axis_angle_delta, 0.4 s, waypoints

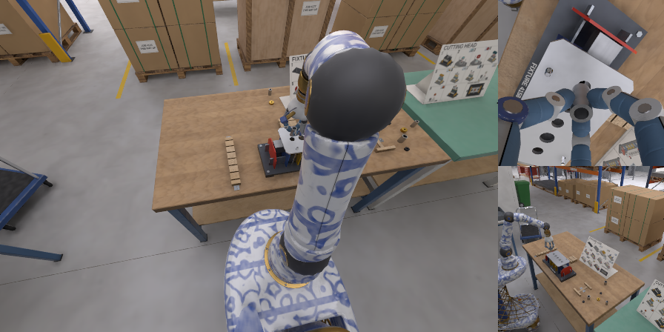R 464 -118 216, 9 0 -100, 100 4 9, 13, tips 0 -15 146, 13 7 146, -12 7 146. Base. Camera 9 138 714, 54 -10 -83, -18 -98 0

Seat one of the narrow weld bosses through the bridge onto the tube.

position: 2.0 -1.6 -3.8; rotation: 0.07 -0.92 -0.38 5.0; gripper: 0.0; thumb: 0.2 1.4 -0.8; index: -2.1 -1.4 -1.5; middle: 1.7 -0.6 -0.9
base: 0.0 0.0 0.0
